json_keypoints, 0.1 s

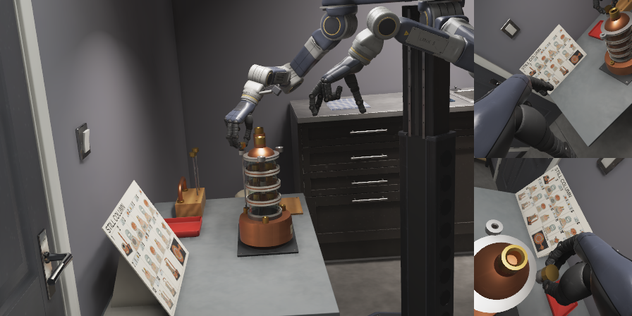R 502 -244 331, 2 -1 -100, 99 13 1, 19, tips 13 30 123, 23 64 124, 7 64 125, -10 43 56, -22 42 51. L 514 228 491, 0 0 -100, -64 77 0, 96, tips 15 12 123, 24 -106 124, 6 -106 125, -10 -41 66, -21 -39 60. Base. Camera 1533 1309 753, -53 -81 -24, -83 56 -8
{"right": {"points": [500.4, -242.2, 450.6, 482.9, -246.6, 330.4, 521.8, -241.4, 330.9], "thumb": [13.2, 30.2, 123.5], "index": [23.5, 64.4, 124.5], "middle": [6.9, 64.4, 124.5], "ring": [-9.9, 43.1, 56.1], "little": [-21.9, 41.8, 50.6]}, "left": {"points": [514.4, 228.4, 611.0, 477.0, 273.0, 491.1, 551.2, 183.8, 491.0], "thumb": [15.4, 12.2, 123.1], "index": [23.9, -106.4, 124.1], "middle": [5.9, -105.9, 125.4], "ring": [-10.3, -40.6, 65.9], "little": [-21.2, -38.9, 59.7]}, "base": [0.0, 0.0, 0.000]}

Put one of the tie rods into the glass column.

{"right": {"points": [501.7, -241.7, 452.6, 491.3, -239.4, 332.5, 514.1, -246.8, 332.7], "thumb": [18.3, 60.2, 110.5], "index": [20.8, 46.8, 117.7], "middle": [5.5, 49.3, 118.0], "ring": [-10.1, 42.9, 55.9], "little": [-21.5, 41.8, 50.5]}, "left": {"points": [514.0, 228.4, 611.2, 476.6, 273.0, 491.2, 550.9, 183.8, 491.1], "thumb": [15.4, 12.1, 122.4], "index": [23.9, -106.7, 123.7], "middle": [5.9, -105.7, 125.3], "ring": [-10.4, -40.6, 65.3], "little": [-20.9, -39.2, 59.6]}}
